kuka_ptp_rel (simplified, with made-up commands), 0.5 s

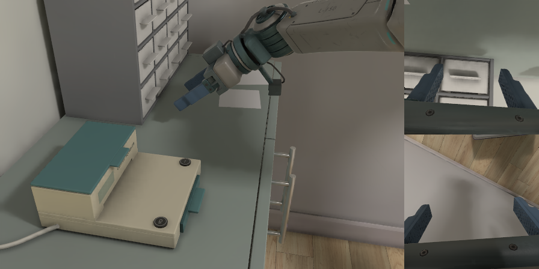R joints -10 0 124 0 -114 0, 359 -239 941, 0 0 -100, 0 100 0, 110. L joints -12 42 79 -10 -47 80, 444 705 855, 41 65 -64, -84 54 0, 74. Torso joints 930. Camera -207 929 1190, 79 -31 -53, -36 -93 1

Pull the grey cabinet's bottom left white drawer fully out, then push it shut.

L: PTP_REL {A1 7.04, A2 -0.78, A3 -9.49, A4 1.60, A5 4.78, A6 -5.05}
